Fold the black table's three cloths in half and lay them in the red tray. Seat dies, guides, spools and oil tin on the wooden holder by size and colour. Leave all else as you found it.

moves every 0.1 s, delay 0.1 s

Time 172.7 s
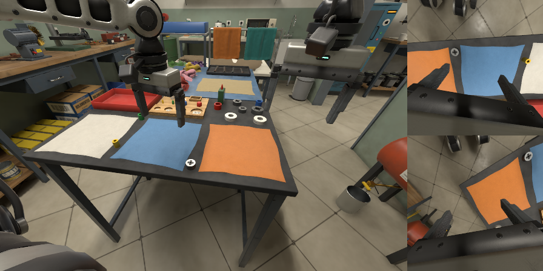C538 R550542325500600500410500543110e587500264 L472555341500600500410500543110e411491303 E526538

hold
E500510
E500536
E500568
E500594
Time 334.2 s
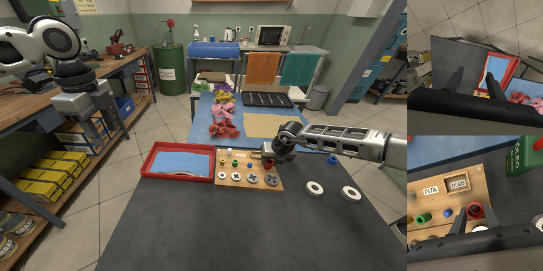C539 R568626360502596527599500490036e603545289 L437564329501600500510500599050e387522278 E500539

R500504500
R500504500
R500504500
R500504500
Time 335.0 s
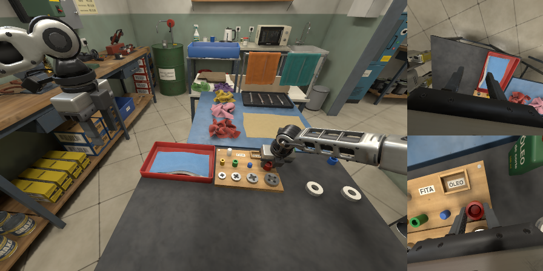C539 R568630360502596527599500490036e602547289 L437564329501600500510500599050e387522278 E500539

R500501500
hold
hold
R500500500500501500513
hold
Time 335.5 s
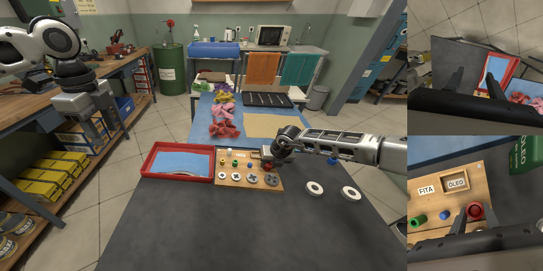C539 R568630360502596527599500490041e602547289 L437564329501600500510500599050e387522278 E500539

hold
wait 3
R500497500
R501493500
R501487500
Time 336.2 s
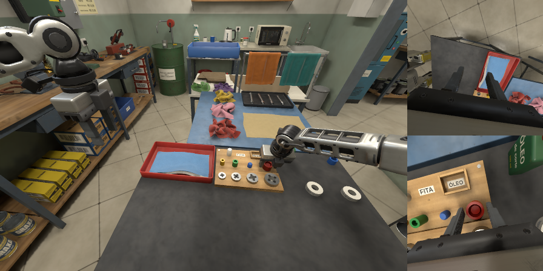C539 R568629360503596527599500489049e602547289 L437564329501600500510500599050e387522278 E500539

R503482500
R509479499
R517478497
R526478495
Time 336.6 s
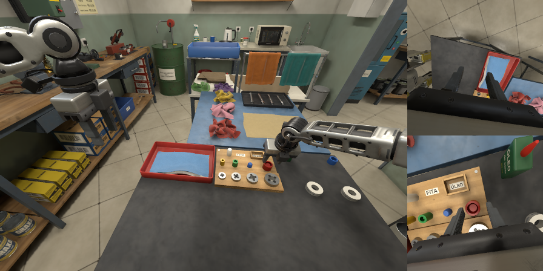C539 R571622360503596527599500489049e605543288 L437564329501600500510500599050e387522278 E500539

R533478495
R536479495e517487483
R537479495
R538481497500501500500
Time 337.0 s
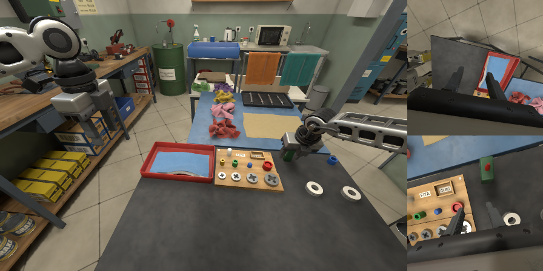C539 R586612358502596528599501489049e612539281 L437564329501600500510500599050e387522278 E500539

R540484500501503499500
R541487505502505499500
R542491508503506499500
R543493510503507499500
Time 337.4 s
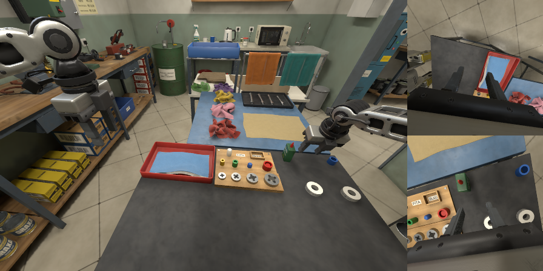C539 R603606358505595529599500484049e617536275 L437564329501600500510500599050e387522278 E500539

R543493511503509499500
R542493512504509498500
R542494512504508498497
R543493512504508498497
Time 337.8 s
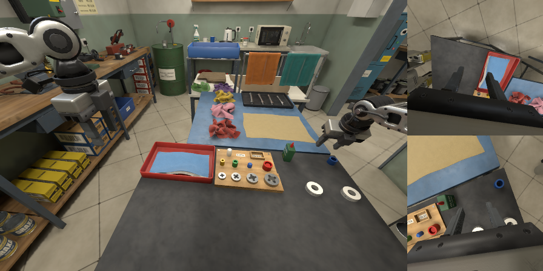C539 R622603363510594533596499472049e617536274 L437564329501600500510500599050e387522278 E500539

R542493512504509499500
R539494511504508499500
R536495510503507499500
R527496508502505498500
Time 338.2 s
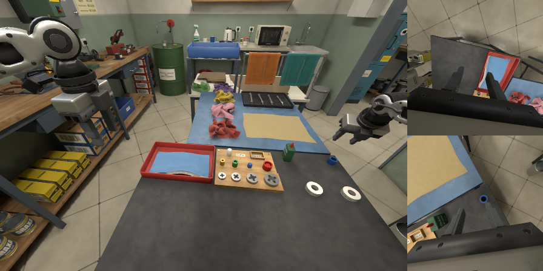C539 R640600368516592537592500460046e615538278 L437564329501600500510500599050e387522278 E500539

R517497505502503499500
R509498502501502499500
hold
hold
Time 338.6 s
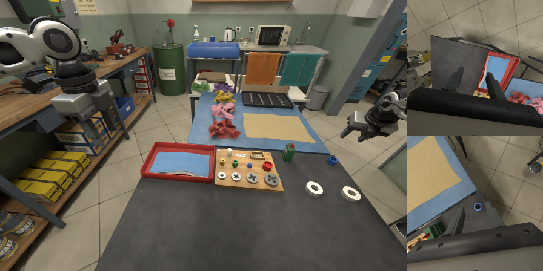C539 R646599370519591538590500456046e611539282 L437564329501600500510500599050e387522278 E500539

hold
R500502500 L500502500
R500508500e500505500 L500507500e500507500
R500516500e500513500 L500515500e500515500
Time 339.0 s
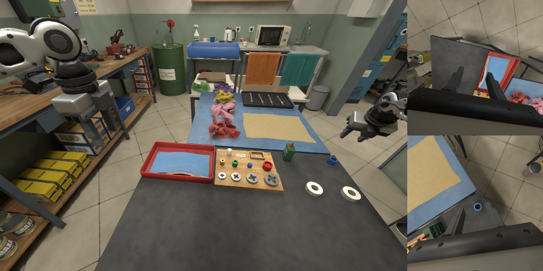C539 R646599370519591538590500456046e611539282 L437565329501600500510500599050e387522278 E500539

R500521501e500520500 L500522500e500521500
R500525501e499524501 L500526500e500524500
R500527500e499525501 L500527500e500524500
R500524500e500523500 L500524500e500523500
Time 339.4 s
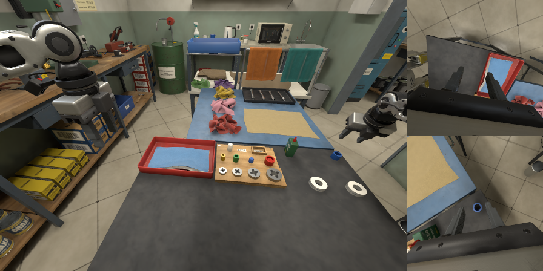C539 R646600370519591538590499456046e611537283 L437566329501600500510500599050e387521278 E500539

R500522500e501522499 L500522500e500522500
R500521500e501522499 L500522500e500523500
R500522500e500522500 L500522500e500523500
R500520500e501521499 L500520500e500522500
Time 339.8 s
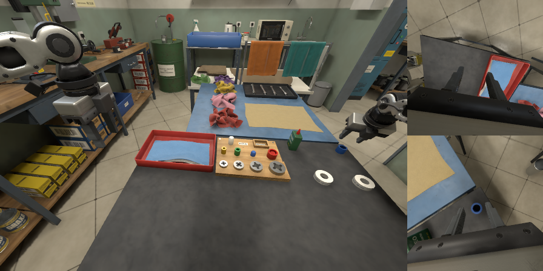C539 R646600370519591538590499456046e611537283 L437566329501600500510500599050e386521278 E500539

R500515500e501519499 L500515500e501519500
R501508500 L500507500e500512500
R500502500 Le500503500
hold
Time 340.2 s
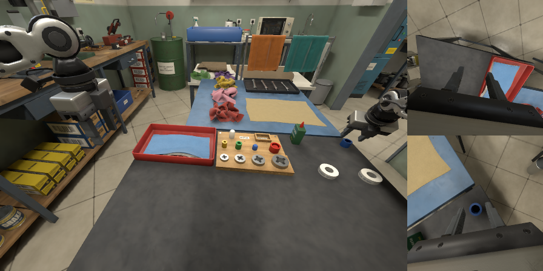C539 R646598370519591538590499456046e611538282 L437564329501600500510500599050e387522278 E500539

hold
R500503500
R500506500
R500509500
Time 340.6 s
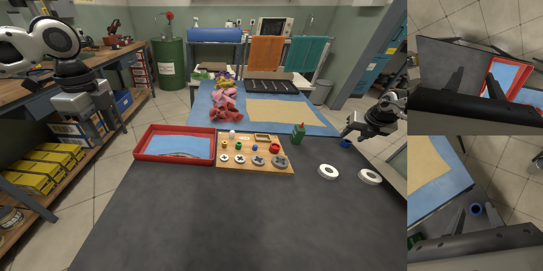C539 R646599370519591538590499456046e611538282 L437564329501600500510500599050e387522278 E500539

R500511499
R500513499
R500513500501500501500
R500510500
